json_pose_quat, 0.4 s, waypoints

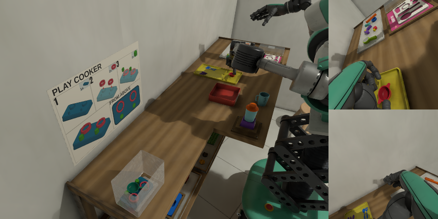R 430 -343 306, 60 48 -64, 69 -72 10, 96, tips 15 -12 123, 21 106 124, 4 106 125, -13 107 122, -28 104 102. L 479 -224 31, -1 0 -100, -27 96 1, 30, tips 16 -16 107, 16 -78 107, 6 -43 74, -10 -40 66, -21 -39 59. Base. Camera 244 1021 650, 40 -70 -60, -87 -49 0
{"right": {"position": [0.430, -0.343, 0.306], "rotation": [0.116, -0.833, -0.356, -0.407], "gripper": 0.096, "thumb": [0.015, -0.012, 0.123], "index": [0.021, 0.106, 0.124], "middle": [0.004, 0.106, 0.125], "ring": [-0.013, 0.107, 0.122], "little": [-0.028, 0.104, 0.102]}, "left": {"position": [0.479, -0.224, 0.031], "rotation": [0.007, 0.139, -0.990, -0.002], "gripper": 0.030, "thumb": [0.016, -0.016, 0.107], "index": [0.016, -0.078, 0.107], "middle": [0.006, -0.043, 0.074], "ring": [-0.010, -0.040, 0.066], "little": [-0.021, -0.039, 0.059]}, "base": [0.000, 0.000, 0.000]}

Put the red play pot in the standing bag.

{"right": {"position": [0.430, -0.342, 0.306]}, "left": {"position": [0.482, -0.222, 0.028], "rotation": [0.006, 0.139, -0.990, -0.001], "gripper": 0.031, "thumb": [0.016, -0.015, 0.107], "index": [0.016, -0.078, 0.108], "ring": [-0.010, -0.041, 0.066]}}
